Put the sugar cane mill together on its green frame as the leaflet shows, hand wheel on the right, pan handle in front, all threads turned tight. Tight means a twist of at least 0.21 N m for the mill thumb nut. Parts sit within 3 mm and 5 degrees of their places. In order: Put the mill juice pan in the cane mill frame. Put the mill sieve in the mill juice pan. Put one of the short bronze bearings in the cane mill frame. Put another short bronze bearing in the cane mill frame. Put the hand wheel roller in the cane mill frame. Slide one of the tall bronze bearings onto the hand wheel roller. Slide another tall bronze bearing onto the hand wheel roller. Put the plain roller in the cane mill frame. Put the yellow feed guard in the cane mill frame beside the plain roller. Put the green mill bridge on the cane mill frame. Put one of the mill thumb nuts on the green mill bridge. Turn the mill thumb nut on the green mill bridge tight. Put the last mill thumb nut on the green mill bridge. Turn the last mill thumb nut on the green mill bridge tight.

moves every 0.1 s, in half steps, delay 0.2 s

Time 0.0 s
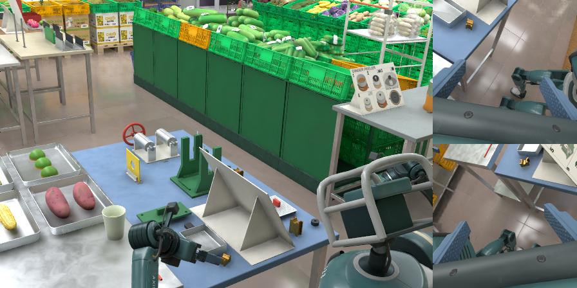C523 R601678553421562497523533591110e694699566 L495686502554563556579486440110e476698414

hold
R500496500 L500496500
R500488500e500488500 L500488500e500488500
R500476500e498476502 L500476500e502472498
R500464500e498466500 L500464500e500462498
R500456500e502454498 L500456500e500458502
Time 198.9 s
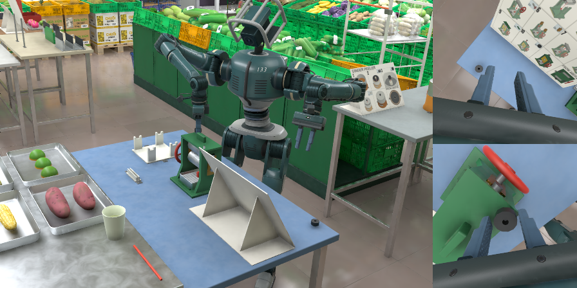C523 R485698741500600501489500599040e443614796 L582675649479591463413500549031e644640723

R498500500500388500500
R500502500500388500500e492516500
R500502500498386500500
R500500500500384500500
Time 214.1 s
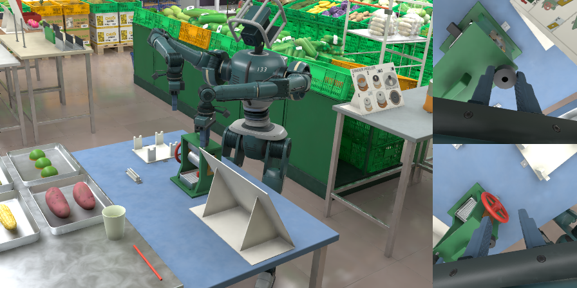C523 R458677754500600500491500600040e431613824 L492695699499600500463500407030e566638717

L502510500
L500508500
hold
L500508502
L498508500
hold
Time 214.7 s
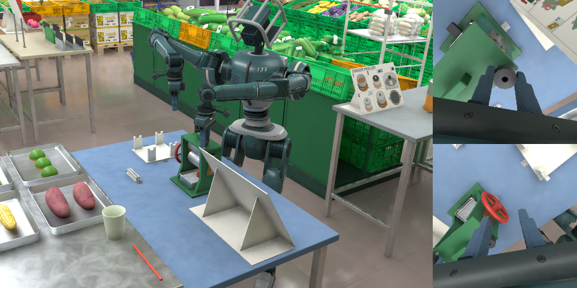C523 R458677754500600500491500600040e431613824 L492695699500600500463500407030e565638718

L498508498
hold
L500508496
L502508496
hold
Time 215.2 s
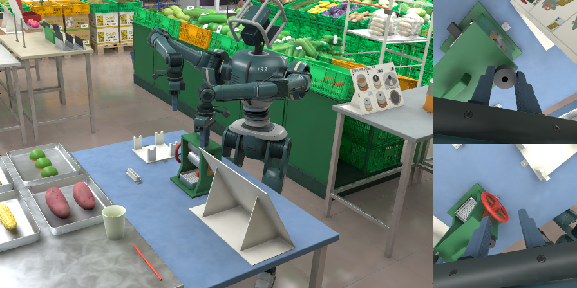C523 R458677754500600500491500600040e431613824 L492695699500600501463501407030e565638718

L504508498
L504508500
hold
L502508502
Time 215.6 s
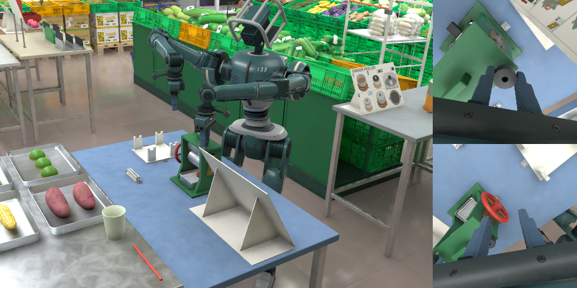C523 R457677754500600500491500600040e431613824 L492695699499600501462500407030e566638717

hold
L500508502
hold
L500510500
L500512498
hold
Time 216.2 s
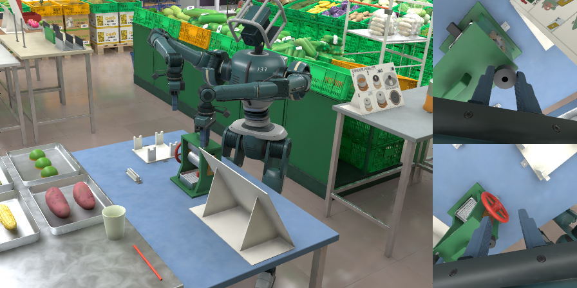C523 R458677754500600500491500600040e431613824 L492695699499600500463500407030e566638717

hold
L500510498
L500508500500500498500
L498508502
hold
L496508502
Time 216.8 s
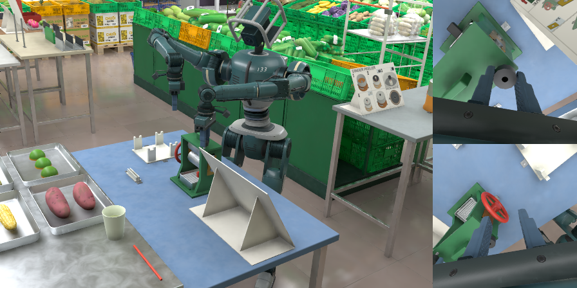C523 R458677754500600500491500600040e431613824 L492695699500600501463500407030e565638718

hold
L496508500
L498502496
L500498496
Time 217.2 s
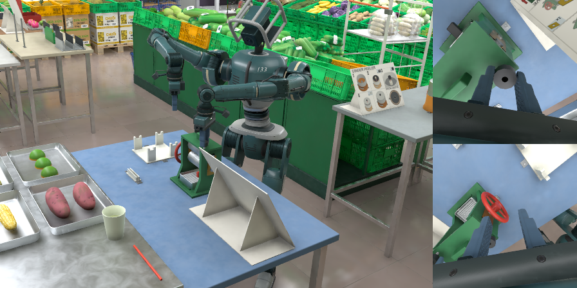C523 R458677754500600500491500600040e431613824 L492696700500600501463501407030e565639718

L500498494
L502500494
L504500494
hold
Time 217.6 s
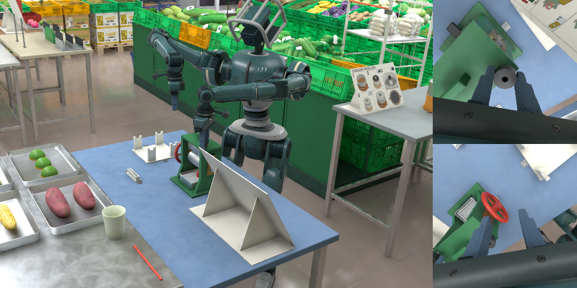C523 R457677754500600500491500600040e431613824 L492696699500600501462501407030e564639718

L506498494
hold
L508498494
L508498496
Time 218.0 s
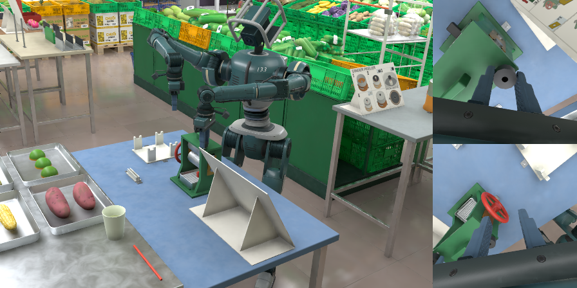C523 R457677754500600500491500600040e431613824 L492696699500600501462501407030e565639718

L508500498
L508500500
hold
L506498500
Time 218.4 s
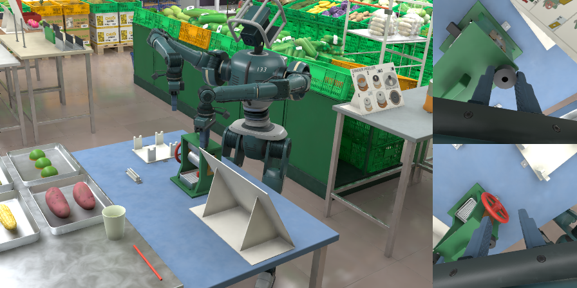C523 R457677754500600500491500600040e431613824 L492696699499600501462501407030e566639717

L506498502
L504500502
L502500502
hold
L500500502
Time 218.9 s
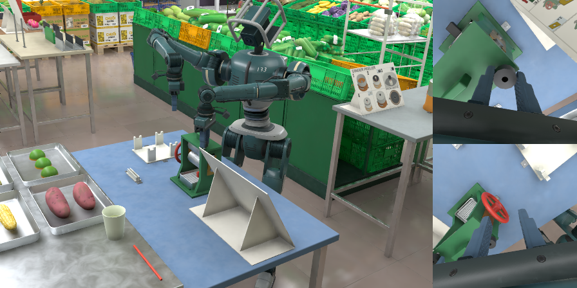C523 R457677754500600501491499600040e431613824 L492696700499600500463500407030e566639717

L502502500
L504504496
hold
hold
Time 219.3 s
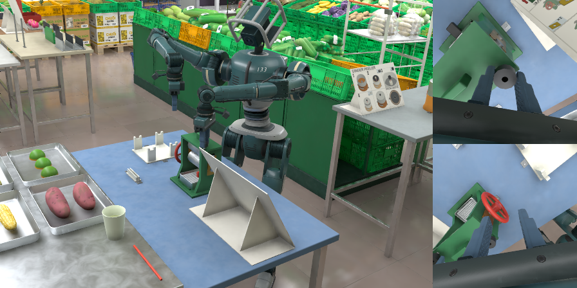C523 R457677754500600500491500600040e431613824 L492696700500600500463500407030e565639718

hold
L502504498
L502506500500506500500
L502506500500546500500
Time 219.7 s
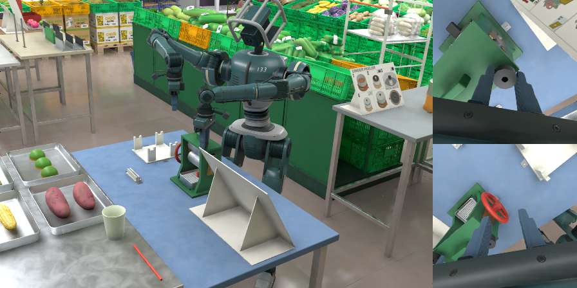C523 R457677754500600500491500600040e431613824 L492697699500600501462501407030e565639718

L502506500500588500500
L502506500498606500500
L502506500498610500500
L502506500500612500500
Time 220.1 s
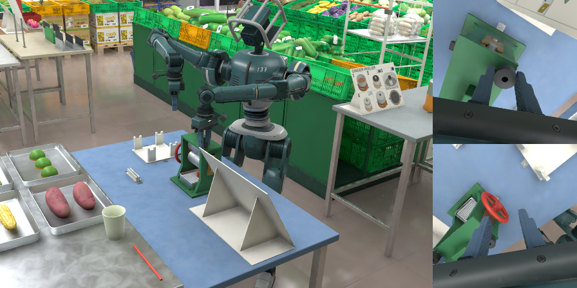C523 R457677754500600500491500600040e431613824 L492697700500600501427501432030e565640718

L502506498500610500500
L502506498500610500500
L500506498500612502500
L500506500500610502500
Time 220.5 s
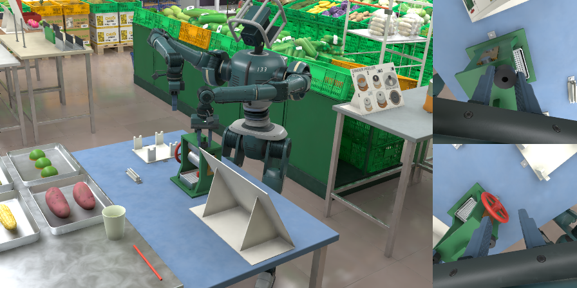C523 R457677754500600500491500600040e431613824 L492697700501600501400500509030e565641717

L500506500500610502500
L500506500500610502500
L500506500500612502500
L500504500500610502500
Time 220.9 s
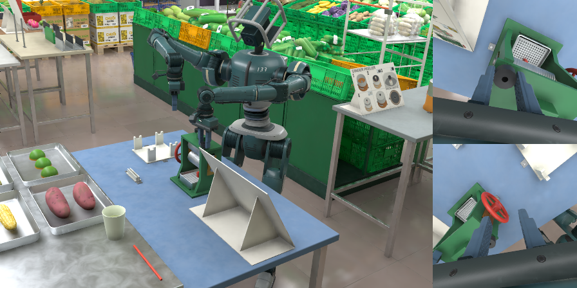C523 R457677754500600500491500600040e431613824 L492697700501600501439500579030e565642717

L500504500500610502500
L500504500500612500500
L500504500500610500500
L500504500500610502500
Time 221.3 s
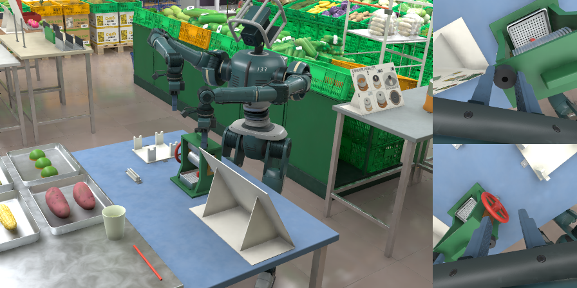C523 R457677754500600500491500600040e431613824 L492697699500600501518499598030e565643717

L500504500500612500500
L500504500500612500500
L500504500500610502500
L500504500500608500500
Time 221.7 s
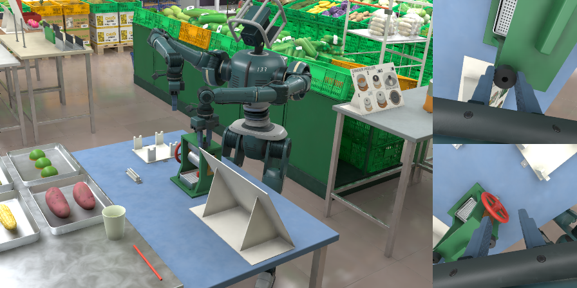C523 R457677754500600500491500600040e431613824 L492697699501600501585499552030e565644717

L500504500500612500500
L500504500500612502500
L502502500500610500500
L502502500500610500500
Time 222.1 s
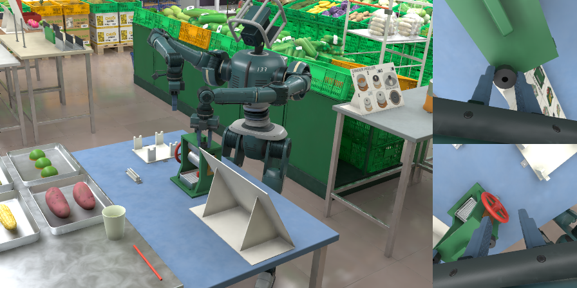C523 R457677754500600500491500600040e431613824 L492697699500600501596500472030e565644717

L502502500500602500510
L502502500500562500500
L500500500500522502500
hold
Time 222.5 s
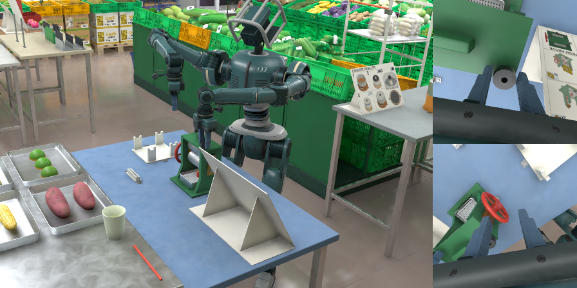C523 R457677754500600500491500600040e431613824 L492697699501600501550500413040e565645717

hold
hold
L500500500500450498500
L500500500500402498500
L500500500500386500500
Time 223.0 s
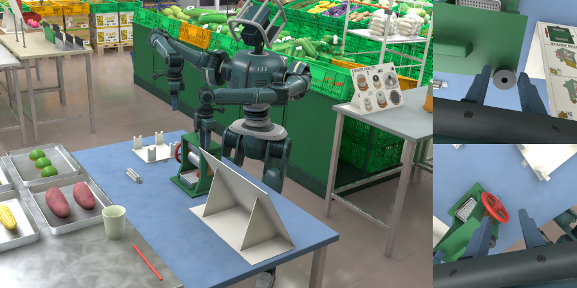C523 R457677754500600500491500600040e431613824 L492697699500600501547501411040e565645717

L500500500500384500500
L500500500502384500500
L500500502500384500500
L500500502500384500500
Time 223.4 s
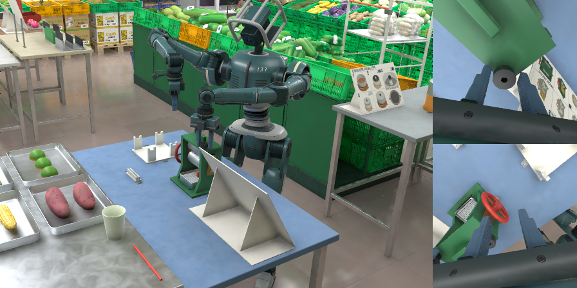C523 R457677754500600500491500600040e431613824 L492697699501600500596500473040e565645717

L500500500500384500500e500492500
L500500498500384500500
L498500500500384500500
L498500500500384500500
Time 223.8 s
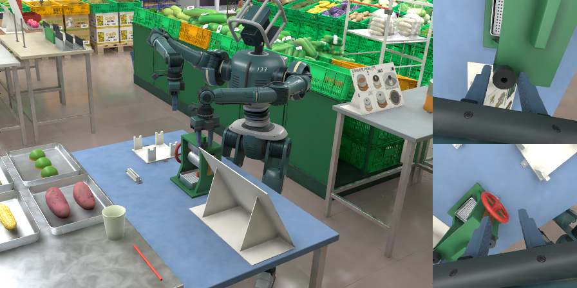C523 R457677754500600500491500600040e431613824 L492697699501600501582499557040e565644717

L500500500500384500500
L500500500500386500500
L500500500500386500500
L500500500500384500500
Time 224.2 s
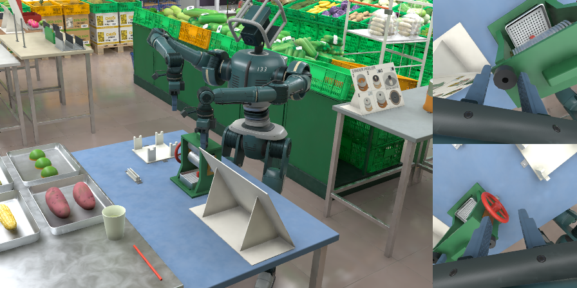C523 R457677754500600501491500600040e431613824 L492697699500600501507499600040e565643717

L500500500500384500500
L500500500500384500500
L500500500500386500500e500488502
L500500500500384500500
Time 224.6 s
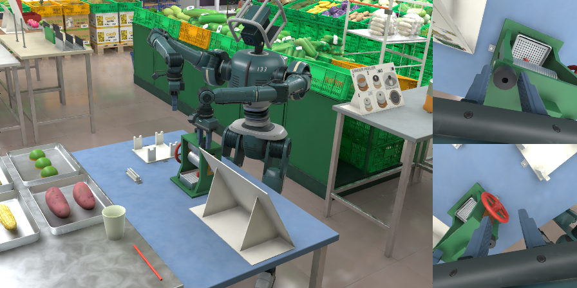C523 R457677754500600500491500600040e431613824 L492697699500600501427500568040e565642717

L500500500502384500500
L500500500502384500500
L502500500500384498500
L500500502500384498500
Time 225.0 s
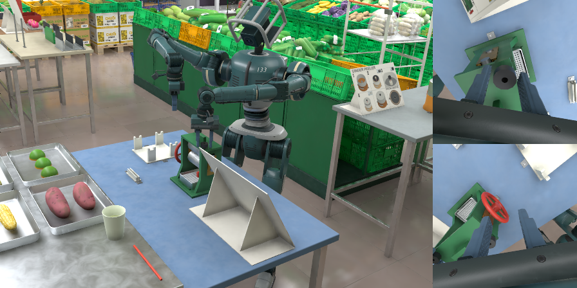C523 R457677754500600500491500600040e431613824 L492697699500600501401500488040e565641717

L500500502500386500500
L500500500500384500500
L500500498500392500480
L500500500500434500500
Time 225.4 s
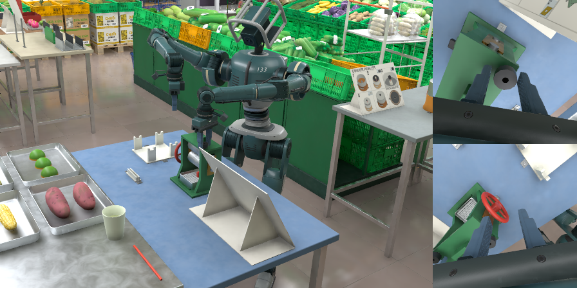C523 R457677754500600500491500600040e431613824 L492697700500600500447501415040e565639718

L500500500502478500500
L500500500502496500500
hold
hold
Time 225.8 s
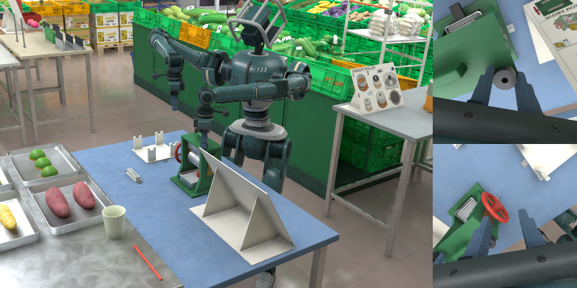C523 R457677754500600500491500600040e431613824 L492697699500600501496501400031e565639718

L500500500500550500500
L500500500500600500500
L500500500500614500500
L500500500500616500500
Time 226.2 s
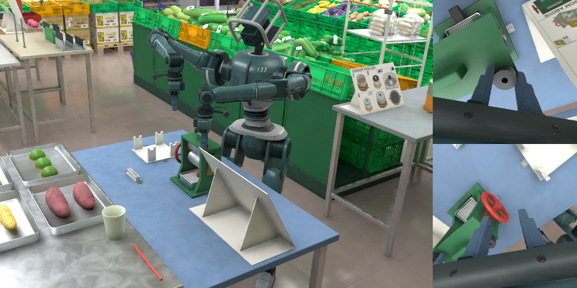C523 R457677754500600500491500600040e431613824 L492697699500600501481501402031e565639718

L500500500500616500500
L500500500500614502500
L500500500500616502500
L500500500500616500500
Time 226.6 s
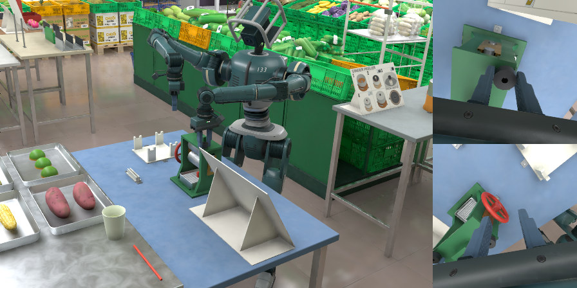C523 R457677754500600500491500600040e431613824 L492697699501600501412501452031e565641718

L500500500500616502500
L500500500500616502500
L500500500500616500500
L502500500500616502500
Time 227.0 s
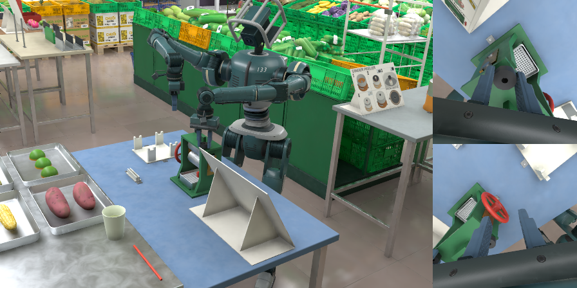C523 R457677754500600500491500600040e431613824 L492697699500600501407500538031e565642717

L502500500500616502500
L502500500500616500500
L502500500500616500500
L502500500500616500500
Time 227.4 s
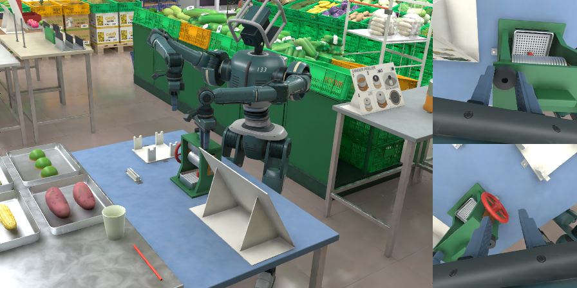C523 R457677754500600500491500600040e431613824 L492697699500600501470499595031e565643717

L502500500500616500500
L502500500500616502500
L502500500500616502500
L502500500500616500500
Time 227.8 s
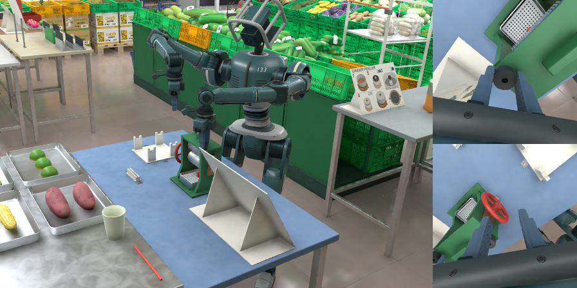C523 R457677754500600500491500600040e431613824 L492697699501600501555499584031e565644717

L502500500500616500500
L502500500500616500500
L500500500498616500500
L500500500500616502500
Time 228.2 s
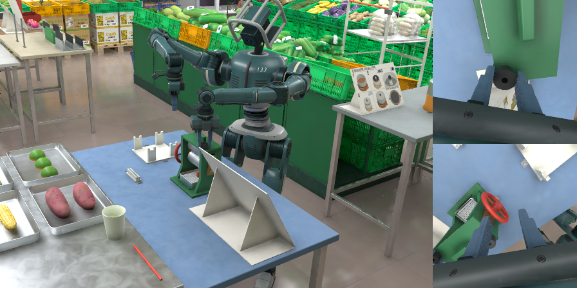C523 R457677754500600500491500600040e431613824 L492697700500600501600499510031e565644717

L500500500500616502500
L500500500500606500510
L500500500500566500509
L500500500500522502500
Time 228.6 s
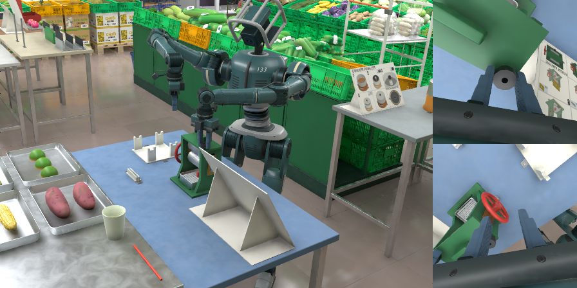C523 R457677754500600500491500600040e431613824 L492697700500600501571500429031e565645717

hold
L500500500500500500500
hold
hold
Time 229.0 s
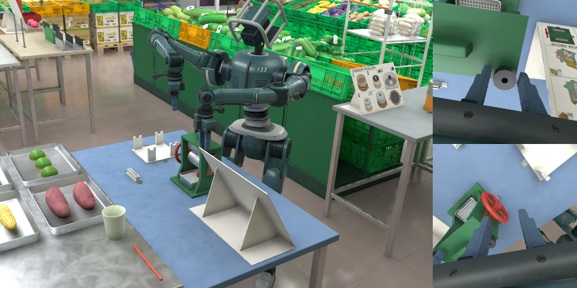C523 R457677754500600500491500600040e431613824 L492697700500600501547501412040e565645717

L500500500500450500500
L500500500500402500500
L500500500500386500500
L500500500500384500500
L500500500500384500500
